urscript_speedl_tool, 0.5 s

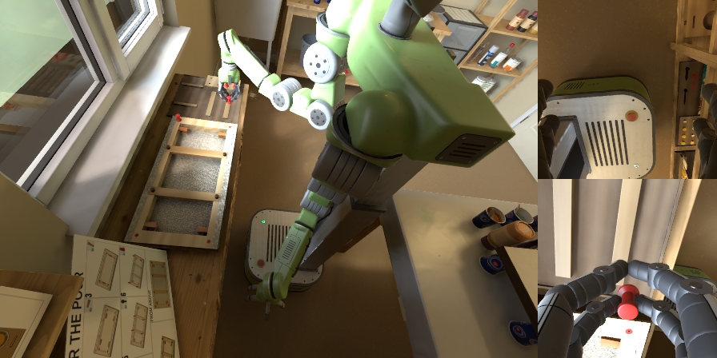R -85 746 971, -1 100 1, 99 1 15, 0, tips 19 -5 146, 18 8 146, -18 13 147, -18 -12 147. L 138 1064 154, 0 100 0, -99 0 16, 126, tips 18 74 147, 18 -74 147, -18 -74 147, -18 74 147. Base. Camera 1636, 12 82 56, 99 -14 0

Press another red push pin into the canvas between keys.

speedl(in_tool([-0.187, -0.025, 0.042, 0.00, 0.00, -0.99]), a=5) # right
rq_move(255) # right
set_thumb([0.000, 0.000, 0.000]) # right
set_index([0.000, 0.000, 0.000]) # right
set_middle([0.000, 0.000, 0.000]) # right
set_ring([0.000, 0.000, 0.000]) # right
speedl(in_tool([0.001, 0.000, 0.000, 0.00, 0.00, 0.00]), a=5) # left
rq_move(0) # left
set_thumb([0.000, 0.000, 0.000]) # left
set_index([0.000, 0.000, 0.000]) # left
set_middle([0.000, 0.000, 0.000]) # left
set_ring([0.000, 0.000, 0.000]) # left
set_base([0.000, 0.000, 0.000])
